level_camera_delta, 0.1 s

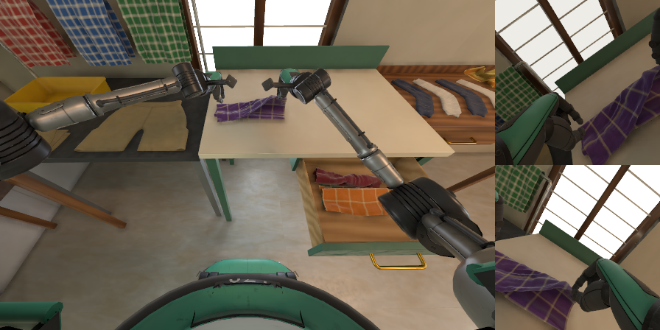R 116 343 555, -11 90 42, -2 -43 90, 0, tips 14 43 123, 16 53 124, 6 45 63, -10 43 56, -22 42 51. L -97 357 560, 13 94 33, -8 34 -94, 0, tips 14 -36 123, 18 -57 126, 6 -44 72, -10 -41 63, -22 -40 57. Base. Head 0 48. Camera 1294, 0 82 58, 100 0 0

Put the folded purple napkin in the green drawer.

R500500500t502513495i502487494m500499501r500500500l500500500 L499524498486498503508t500507500i498493499m500500503r500500502l500500502 B500500500
